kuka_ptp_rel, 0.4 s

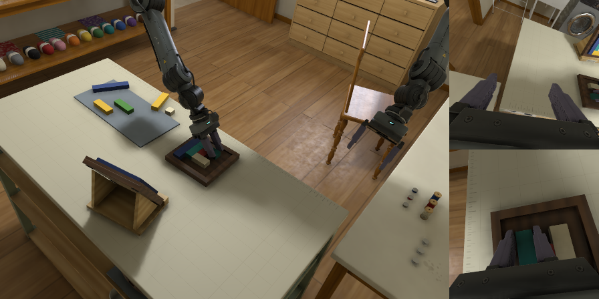R joints 14 32 -69 79 -20 -15 -159, 326 -57 43, 20 55 -81, 94 -35 0, 34. L joints -43 67 -1 108 -8 1 -120, 387 403 251, 68 -36 -64, -36 -92 13, 94. Torso joints 786. Base. Camera 1255 178 939, -72 -16 -68, -30 95 10

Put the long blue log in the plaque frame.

R: PTP_REL {A1 0.01, A2 0.38, A3 0.08, A4 0.83, A5 -0.18, A6 -0.41, A7 0.29}
R: GRIP(43.5)
L: PTP_REL {A1 0.05, A2 -0.01, A3 -0.03, A4 -0.02, A5 -0.01, A6 0.00, A7 -0.01}
